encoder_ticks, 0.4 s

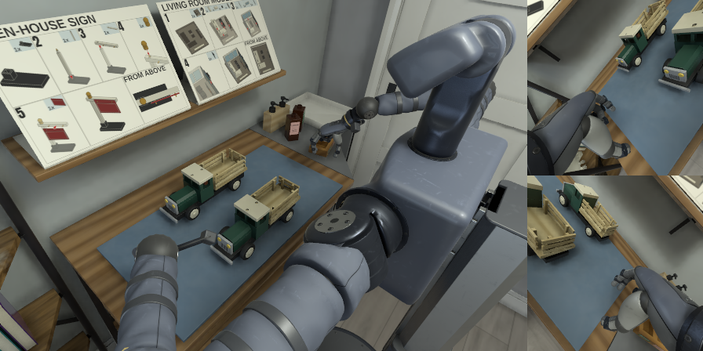R joints 33 94 -52 127 67 -38 24, 421 -350 164, 0 0 -100, 94 34 0, 60, tips 15 9 125, 24 84 126, 7 84 125, -10 40 66, -21 39 59. L joints 57 93 -75 128 65 -40 24, 420 349 163, 0 0 -100, -94 34 0, 47, tips 15 -4 124, 15 -89 126, 6 -44 74, -10 -40 66, -22 -39 59. Torso joints 798. Base. Camera -21 541 820, 49 -60 -63, -75 -66 5
2427,3121,1457,3493,2809,1616,2322,60,15,9,125,24,84,126,7,84,125,-10,40,66,-21,39,59,2699,3111,1193,3499,2792,1597,2322,47,15,-4,124,15,-89,126,6,-44,74,-10,-40,66,-22,-39,59,798,0,0,2048

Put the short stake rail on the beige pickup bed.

done
